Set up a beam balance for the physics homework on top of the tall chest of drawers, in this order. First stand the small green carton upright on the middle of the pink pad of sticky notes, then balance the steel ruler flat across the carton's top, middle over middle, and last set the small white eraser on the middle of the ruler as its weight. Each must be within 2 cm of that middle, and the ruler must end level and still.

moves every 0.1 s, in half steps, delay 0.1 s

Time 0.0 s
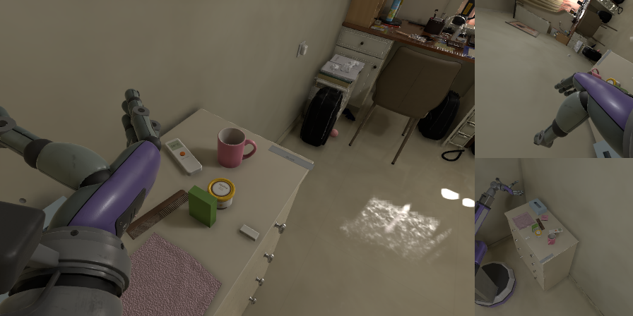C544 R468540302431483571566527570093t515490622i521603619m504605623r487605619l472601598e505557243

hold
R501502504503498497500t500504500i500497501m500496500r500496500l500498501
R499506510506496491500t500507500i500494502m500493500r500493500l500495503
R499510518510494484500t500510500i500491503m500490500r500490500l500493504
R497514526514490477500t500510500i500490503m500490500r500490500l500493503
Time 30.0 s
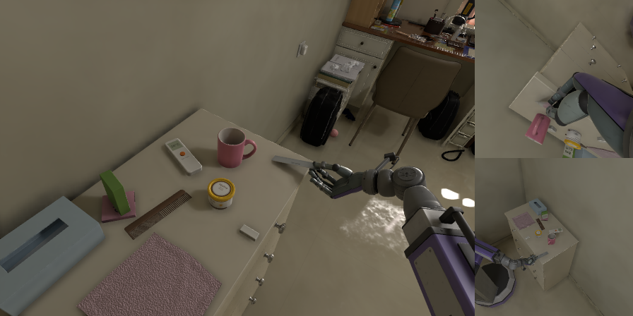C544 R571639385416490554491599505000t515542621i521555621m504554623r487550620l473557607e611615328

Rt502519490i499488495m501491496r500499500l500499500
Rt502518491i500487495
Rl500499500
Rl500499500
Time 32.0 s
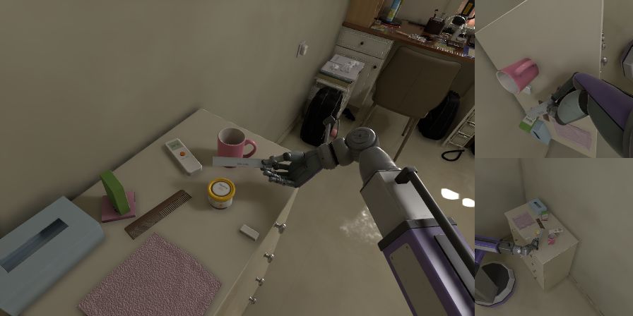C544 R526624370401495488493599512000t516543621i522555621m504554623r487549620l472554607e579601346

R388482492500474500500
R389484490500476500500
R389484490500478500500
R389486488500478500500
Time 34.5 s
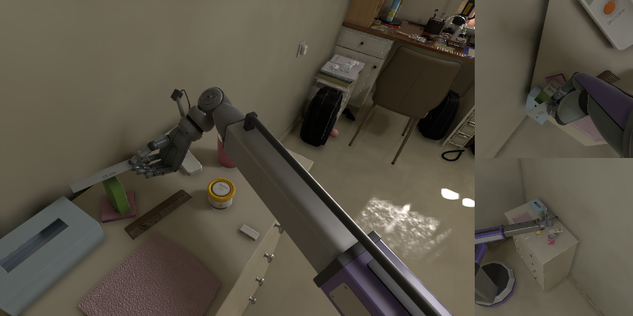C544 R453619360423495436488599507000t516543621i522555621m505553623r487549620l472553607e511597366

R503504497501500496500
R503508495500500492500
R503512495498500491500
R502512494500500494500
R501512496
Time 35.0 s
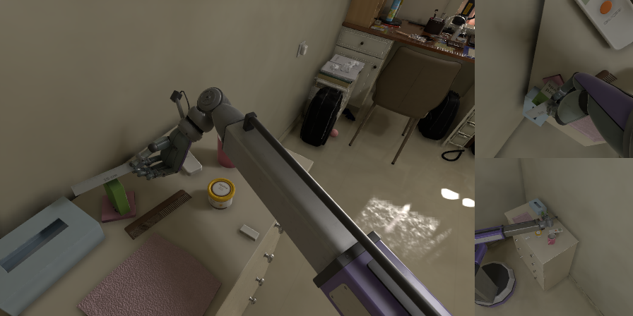C544 R454622360423499436493600507000t516543621i522555621m505553623r487549620l472553607e510597366

R501508496501500498500
R501504498
R501500498
hold
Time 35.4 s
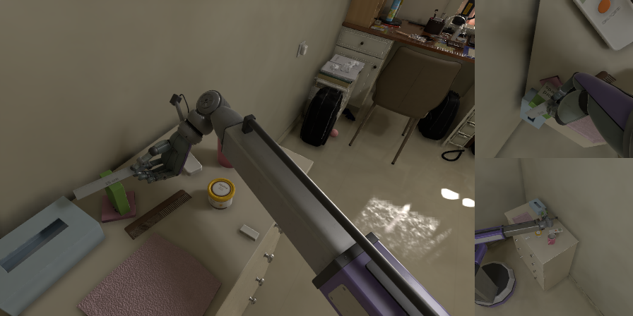C544 R454624360423500436494600507000t516543621i522555621m505553623r487549620l472553607e510598366

Rt502517492m500490495l501499500
hold
Rt501509496i499494498m500495497
Rt499500500i499500500m499500500l499501500
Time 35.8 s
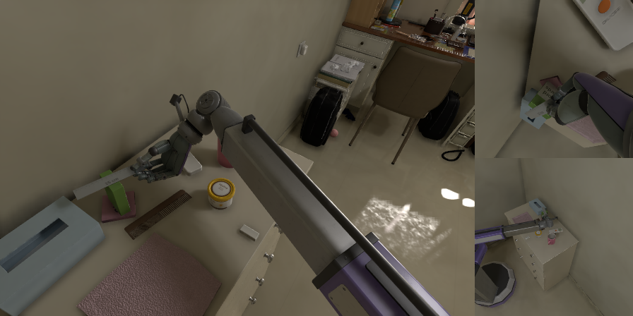C544 R454624360423500436494600507000t516543621i522555621m506553623r487549620l473552607e510598366

Ri500501500m500501500r500501500
Rt500499500m500501500l499502500
Ri501501500r500502500l500502500
Rt500499500m500501500r500502500l500502500
Rt500495500i500505501m500505500r500506500l500505501
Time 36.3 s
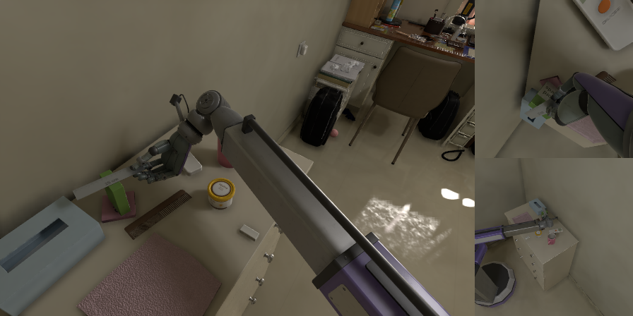C544 R454624360423500436494600507000t516541622i522557621m505555623r487550620l472554607e510598366

Rt499488500i500512501m500510500r500510500l500510501
Ri499513501m499510500r500513500l500512501
Rt500492500r501509500l500509500
Rr500507500l500507500
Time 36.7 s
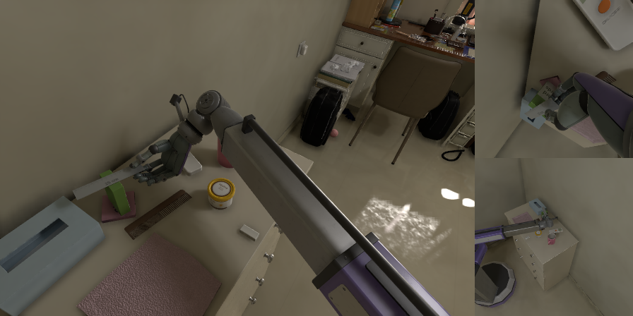C544 R454624360423500436494600507022t515530622i522569622m505566623r487562620l472566608e510598366

Rr500504500
R509498504i500499500l500503500
R525498517i500498500
R538498528i500497500
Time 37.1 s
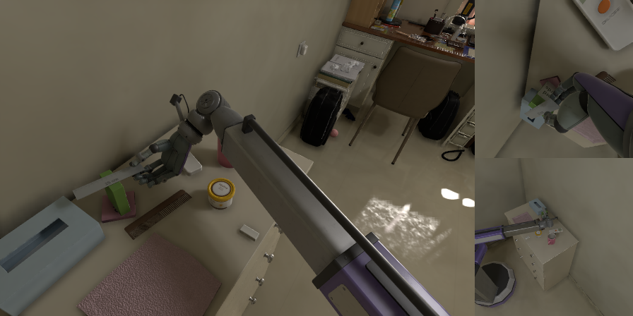C544 R455624361423500436494600507026t515528622i521571623m504567623r487567620l472571608e512598367

R543498532
R537498526i500498500
R525498517
R514498510
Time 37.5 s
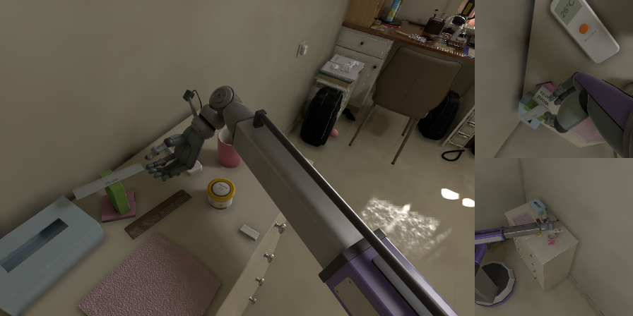C544 R462624367423500436494600507025t515528622i521568623m504567623r487567620l472571608e518598372

hold
R501498498
hold
hold
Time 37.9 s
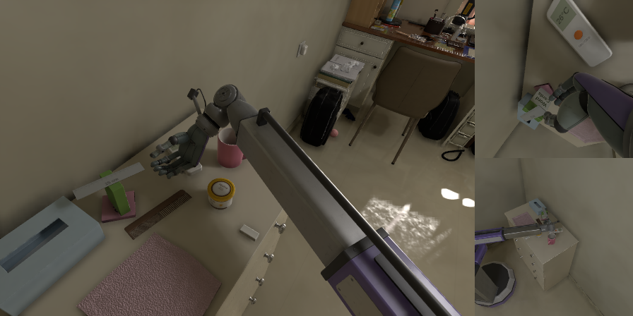C544 R463624368423500436494600507024t515528622i521567623m504567623r487567620l472571608e519598373

hold
Rt500496501i500505501m500497499r500499500
Rt499485503i498517501m500488493r500493497l501497500
Rt500472502i496528498m501477479r502476484l505479494
Rt500470500i495528495m501476471r503470472l509466479
Rt501479498i497519495m502486476r502477469l508470468
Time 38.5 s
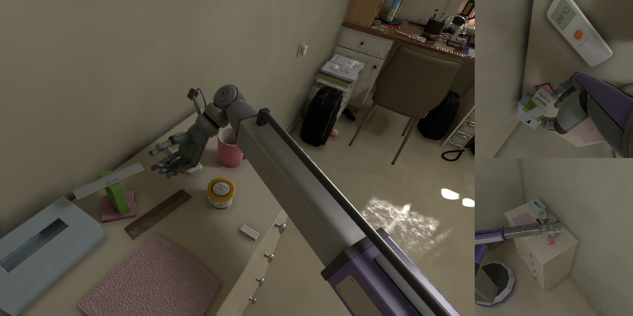C544 R463624368423500436494600507047t515507625i518590622m505548609r490550610l475557606e518598373

Rt500488497i498509497m501494488r501488479l505484474
Rm500497493r501496487
Rr501498494l502499495
R503498497502498501500t500502500i500498500r501499495l501500494
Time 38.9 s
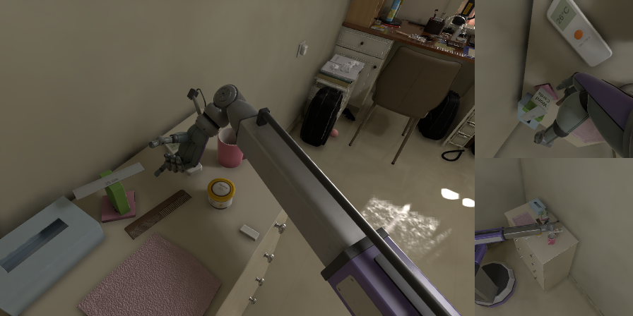C544 R463624368423500436494600507065t515491622i516603618m506537589r491532582l481533576e518598373

R508496494506496502500t500506501i500495502l501500496
R518494488511494505500t500509500i500493502
R532490479521490507500t500511500i500492502
R544488474529486509500t500511500i500492502
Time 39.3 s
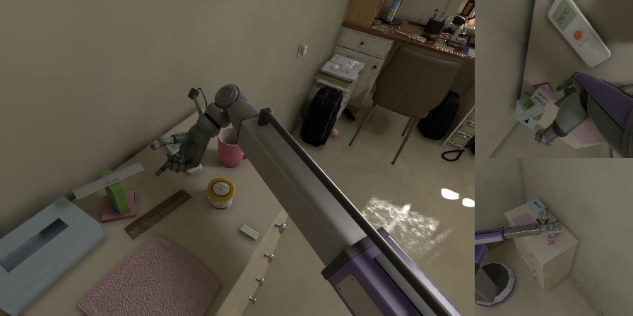C544 R466623366425502434491599512054t515498622i516597620m506537588r492532578l481533571e522597370

R549486471534484511500t500504500i500494501
R551488470534484513500t500503500i500494501
R550490467534484513500t500502500i500499500
R550492467534482513500i499499500
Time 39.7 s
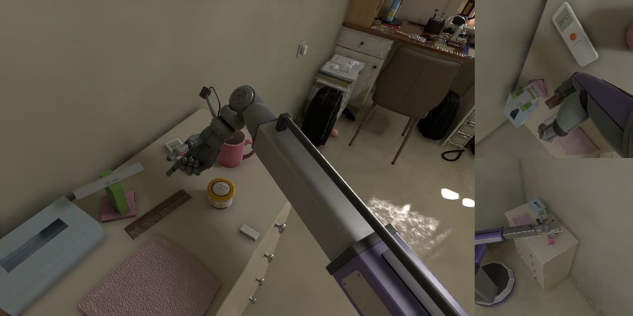C544 R476621361432512428480592533042t515506622i516589622m506537588r492532578l481533571e531594362

R551494470534482513500t500502500i499497501
R553494470534482513500t500502500
R552496468534482511500
R550498467534484511500i500499500
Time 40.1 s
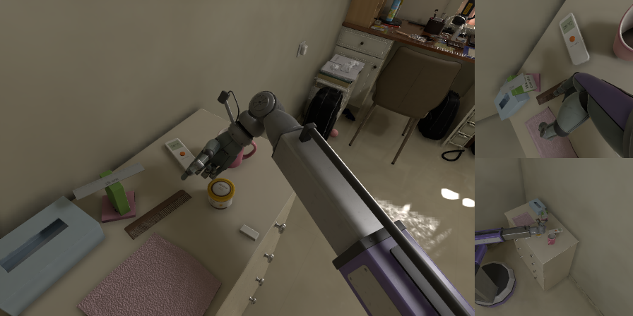C544 R487621355440524424467579551039t515508622i515587623m506537587r492532578l481533571e541592353

R551500470534484513500
R553502470534482513500
R551502470534482511500
R549504469534482511500
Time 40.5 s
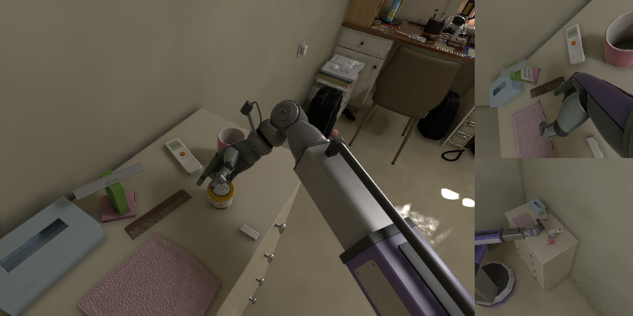C544 R498622349446537425454562564038t515509622i515587623m506537587r492532578l481533571e552592344

R551506470534482511500
R551508470534482513500
R549510471534482513500
R549514471534482511500
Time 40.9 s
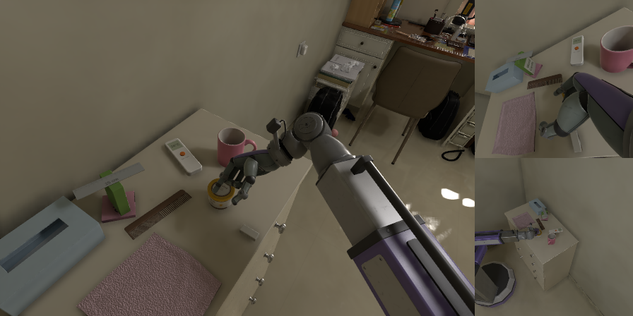C544 R509624344451551429441540570038t515509622i515587623m506537587r492532578l481533571e562594336

R546518475534484511500
R545524477534484511500
R540528481532482510500
R536532487531484508500
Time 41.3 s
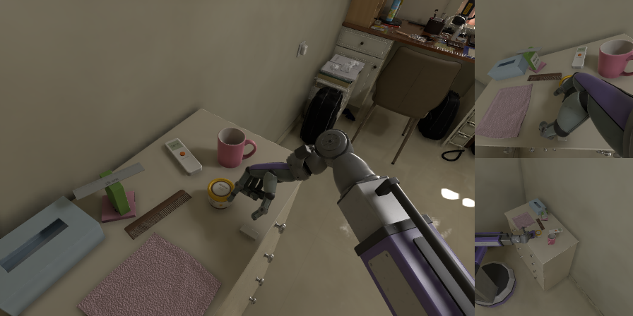C544 R519629339454563438430517569038t515509622i515587623m506537587r492532578l481533571e572599328

R527530491527486507500
R518524494521490506500
R509516496514494504500
R505508497508496502500
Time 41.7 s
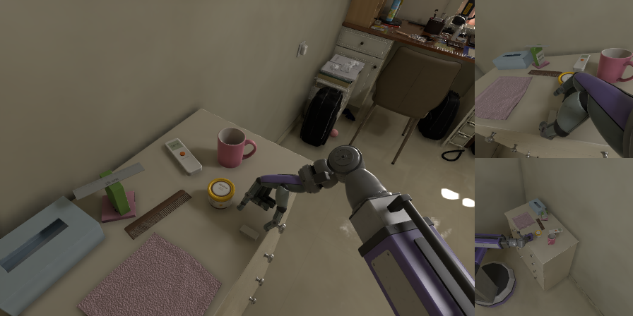C544 R524635338456571445424502564038t515509622i515587623m506537587r492532578l481533571e576603325

R502504499
hold
hold
hold
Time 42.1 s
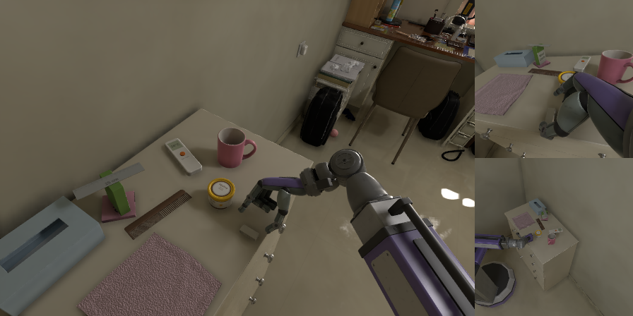C544 R524636338456572446423500563038t515509622i515587623m506537587r492532578l481533571e576604325

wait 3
R498500499
hold
hold
R499498498
hold
R497508497
R495526495
R496540493
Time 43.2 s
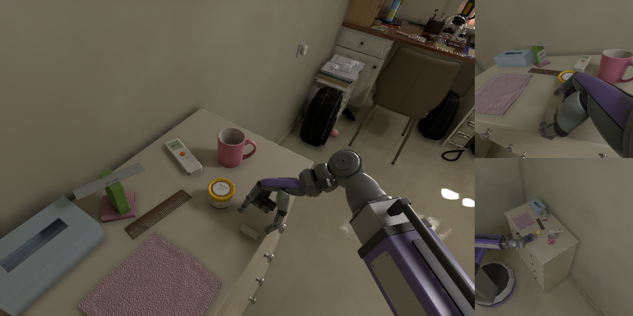C544 R524638338456572446423500563038t515509622i515587623m506537587r492532578l481533571e576606325

R494546492
R496542493
R495530495
R497516495
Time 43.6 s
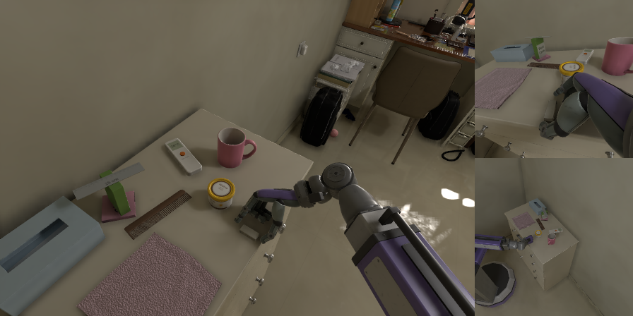C544 R523646337456572446423500563038t515509622i515587623m506537587r492532578l481533571e575613324

R499506498
hold
hold
Rt500501500i500496500
Rt500503500i500494500
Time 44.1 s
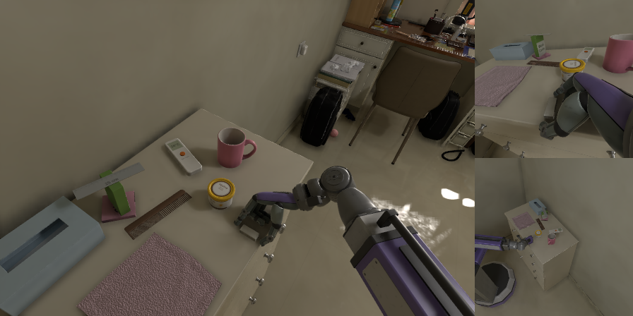C544 R523647336456572446423500563037t515509622i515585623m506537587r492532578l481533571e575613324

Ri500496500
Rt500503500i500495500
Ri500493500
Rt500502500
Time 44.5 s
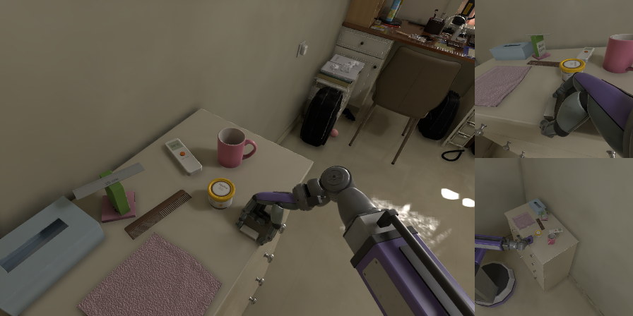C544 R523647336456572446423500563030t515512622i515578623m506537587r492532578l481533571e575613324

Rt500504500i500494500
Rt500499500
Rt500499500
Ri499497500
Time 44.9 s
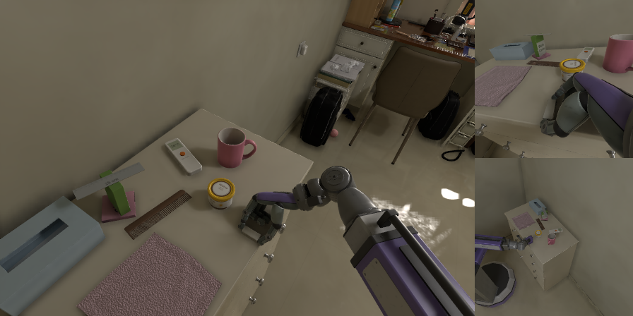C544 R523647336456572446423500563028t515512622i516572623m506537587r492532578l481533571e575613324

hold
Ri500497500
Ri500495500
Rt500502500i500498500
Rt500507499i500496499m501499498r500499499l501500499
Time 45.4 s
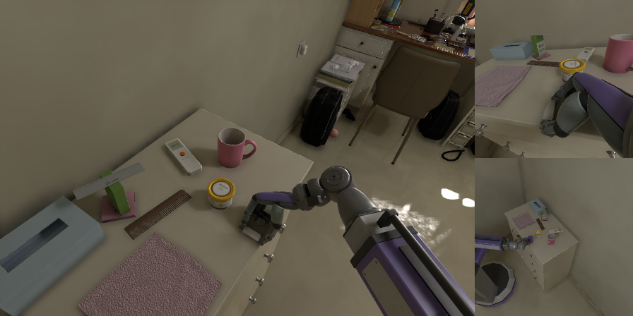C544 R523647336456572446423500563027t515511622i515569623m506537587r492532578l481533571e575613324

Rt500512498i501492498m501498496r500499496l501499496
Rt501513498i502488498m500498496r500499496l502499496
Rm500498496r500499496l502499496
R498492499m500498496r500499496l502500496
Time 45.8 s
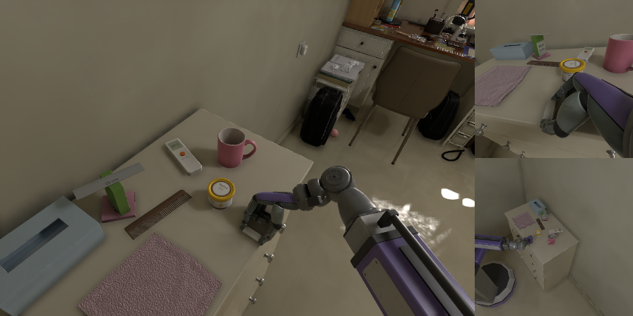C544 R523647336456572446423500563023t515514622i515568623m506535584r492531575l482531567e575613324

R498480499m500498496r500499496l501499496
R498470499t501513498m500499496r500499496l501499496
R498468499t500508499i500493499m500499496r500499496l501499496
R499474498t500504499i500496499m500499496r500499496l501500497
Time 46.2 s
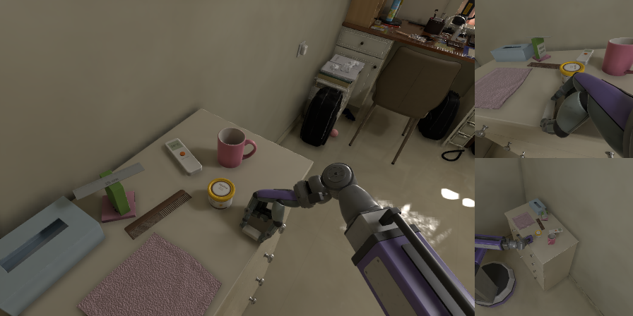C544 R523643337456572446423500564021t515514622i516569623m507533579r492529571l483530562e575609324

R501480498m500500497l500501499
R501488498r499501498l500501501
Ri501493499
Rt500505499i501492499
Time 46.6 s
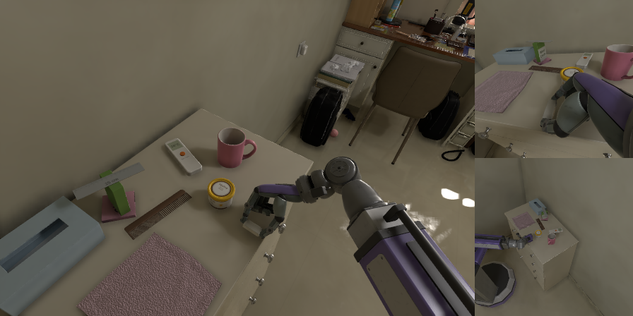C544 R523640336456572446423500563022t515515622i515570623m507533575r492529568l483531560e575607323

Rt500507499i501491499m500500498r500500497l501500500
Rt500508499i501490499m500500497r500500496l501500499
R496498499t500510498i501488498m500500497l501500498
R485486500502502501500t500509498i501489498m500500497r500500496
R471472501502506501500t500505499i501494499m500500499
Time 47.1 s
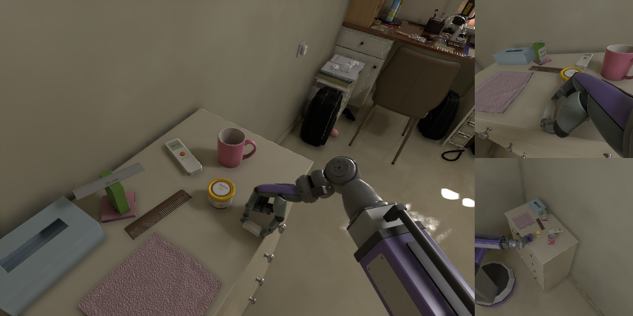C544 R522639336456572446423500564021t515515622i515569623m507533572r492529566l483531558e574606323

R450458503502508499500t500503499i501495499m500500502r500500499l501500502
R430450507502510499500m500500503r500500501l500500503
R414450513502512501500m500500504r499500502l500500504
R402456518501514502500t500504499i501492499m500500502
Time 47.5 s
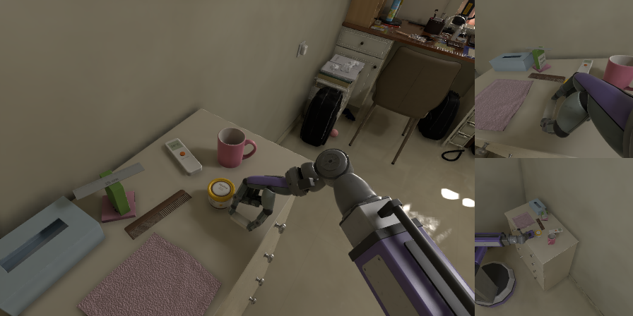C544 R511631338453573450427499568022t515515622i515570623m507533574r492529566l483531559e564599323

R397462521501514502500t500505499i501491499m500501500r500500499l501500501
R398468519502512501500t500507499i501490499m500500498r500500497l501500499
R396470520502512501500t500508499i501488499m500500497r500500496l501500498
R396472520499512502500t500509499i501487498m500499497
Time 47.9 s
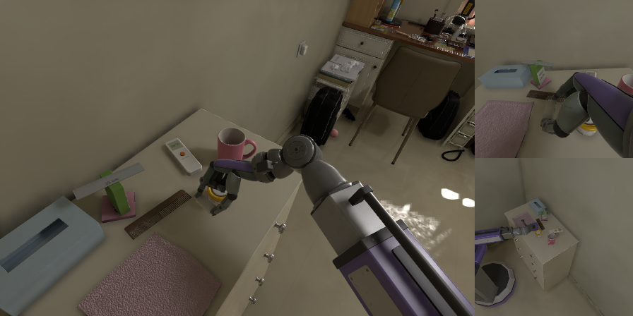C544 R490623342449573455432499574021t515515622i515570623m507533574r492529567l483531559e546593324

R396474520499512502500t500510498m500500497r500500497l501500499
R396474520502512501500t500511498i502488498m500500498
R396476520502512501500i502489498
R398478519501512502500
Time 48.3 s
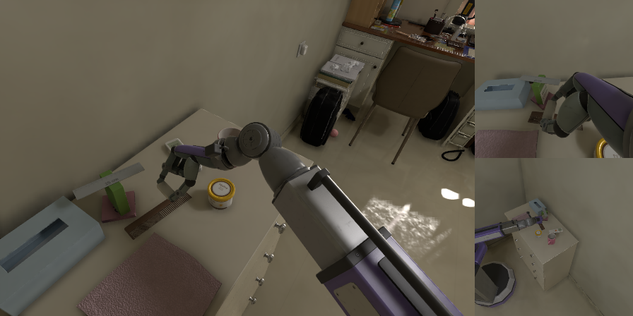C544 R468618346446574459438499579021t515514622i515568623m507533570r492529565l483531557e527588327

R402482518499514502500
R411488516499512502500
R427494512502510501500
R446500509502510501500
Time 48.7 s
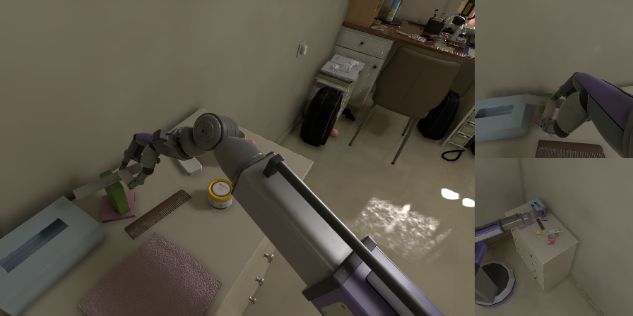C544 R449615350443573463445499583021t515515622i516569623m507533570r492529565l483531557e510586328

R467502506
R483502504499506502500t501509498i501491498
R494500500t501505499i500495499
Rt500503499i500495499m500500503r499501500l501500502
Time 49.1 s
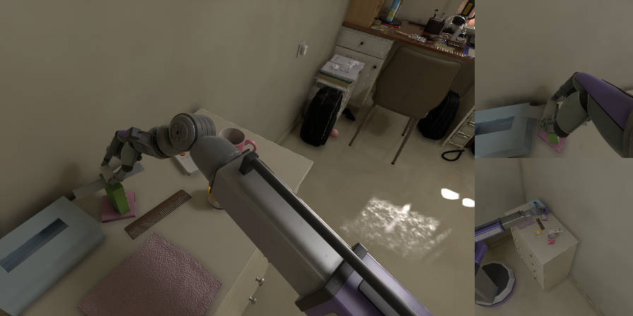C544 R442616351441573466449499586021t515515622i515569623m507533570r492529565l483531557e505586328

Rm500500504r499501501l501500504
Rm500500504r499500502
Rt500504499i501492499
Rt500505499i501491499r500500499
Rt500507499i501490499m500500498r500500497l500501499
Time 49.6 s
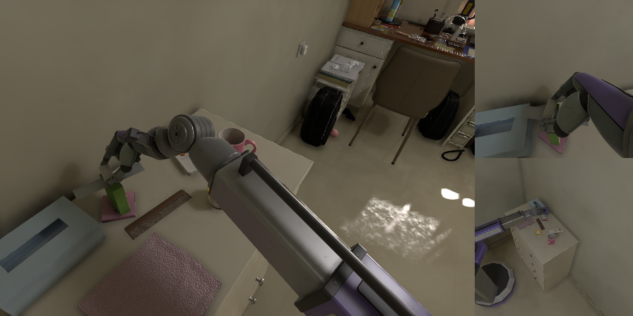C544 R442616351441573466449498586021t515515622i515570623m507533575r492529568l483530560e505586327

R502498499t500508499i502488498m500500497r500500496
R504498499t500504499i501493499
Rt500503499i501495499m500500501r500500499l501500501
Rm500500503r500500501l501500503
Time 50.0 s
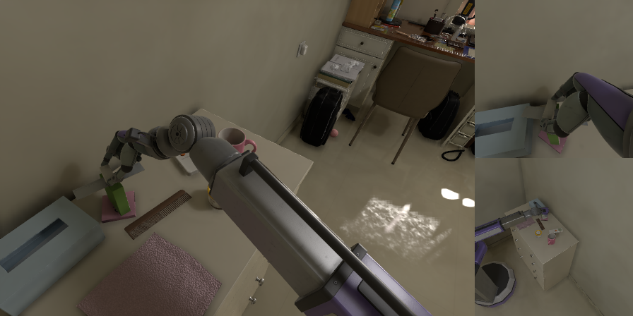C544 R442616351440573466449498586022t515515622i515570623m507533573r492529566l483531558e506586327

hold
Rt500504499i501492499
R500502500501500498500t500506499i501490499m500500499r499500498l501500501
R500512500501500496500t500507499i501489499m500500497r500500497l501500499
R500516500503500497500t500509499i501488498m500500497r500500496l501500498
R502516501503500497500t500505499i501493499
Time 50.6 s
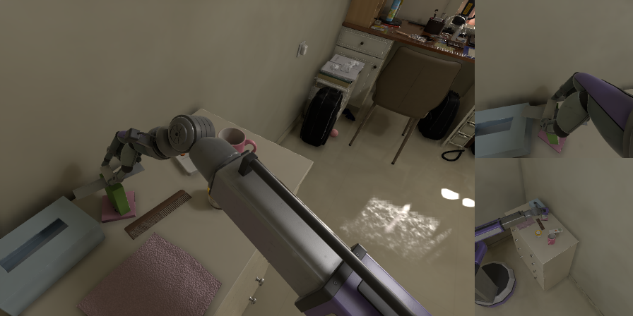C544 R442617351442574466449499586021t515515622i515569623m507533573r492529566l483531559e505587327

R502512499t500504499i501495499m500500501r499500499l501500501
R501510498m500500502r499500501l501500503
R501506498m500500503r499500502l501500504
Rt500503499
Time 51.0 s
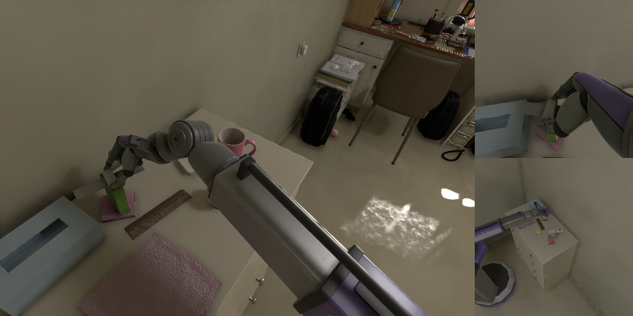C544 R442620351443575467449498586022t515515622i516570623m507533573r492529567l483531559e505589327

Rt500504499i500493499
Rt500506499i501491499r500500498l501500500
Rt500507499i501490499m500500498r500500497l501500499
Rt500506499i501492499l500500499
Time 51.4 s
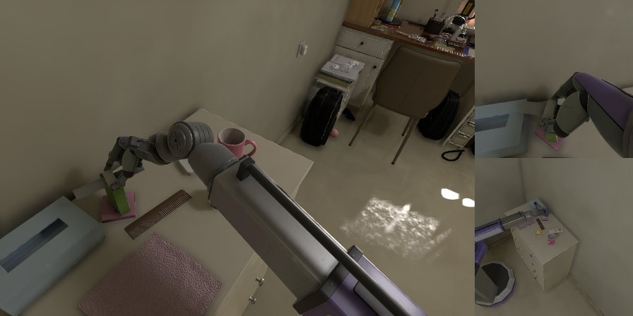C544 R443620351443575467449499586021t515515622i515570623m507533575r492529568l483530560e505589327

Rt500502500i500498500m500500499r499500500
Rt500499500i500501500m500500501r500500501l500500501
Ri500501500
Rt500499500i500501500r500500501
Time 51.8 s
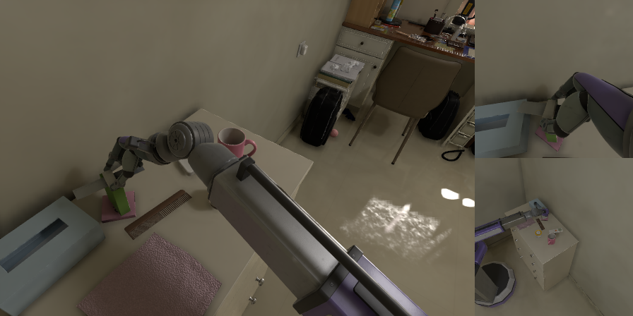C544 R443620351443575467449499586024t515513622i515572623m507533574r492529568l482530560e505589327

Rt500499500m500500501
Rt500497500i500503500
Rt500494500i500509500m500501503r500501503l500501502
Rt500493500i500513500m499502505r500501506l500501505
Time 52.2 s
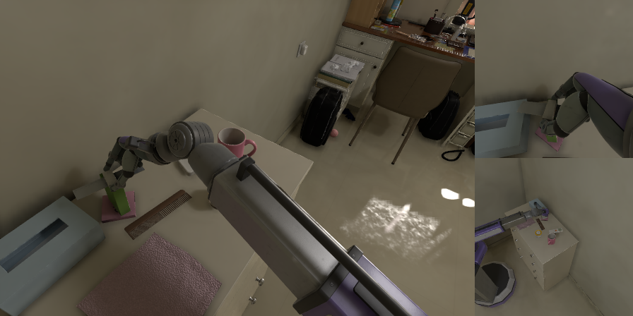C544 R443620351443575467449499586029t515510622i515576623m507533576r492529569l482531561e505589327

Rt500496500m499502506r500501506l500501505
R501496498t500500499m499502505r499501506l500501506
R504480501t500502500i500502500l500501506
R506462502t500502500m500501503r500501502
